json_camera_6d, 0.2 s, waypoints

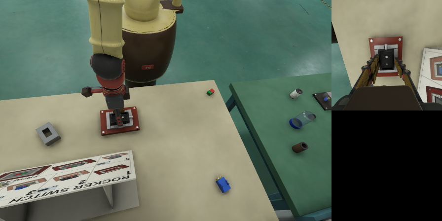R -184 21 690, -13 51 85, 21 85 -48, 49. Camera 665, 12 -52 -85
{"arm": {"position": [-0.184, 0.021, 0.690], "rotation": [0.968, -0.121, 0.218, 0.215, 0.850, -0.481], "gripper": 0.049}}

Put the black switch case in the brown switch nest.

{"arm": {"position": [-0.185, 0.023, 0.694], "rotation": [0.971, -0.114, 0.212, 0.206, 0.850, -0.485], "gripper": 0.034}}
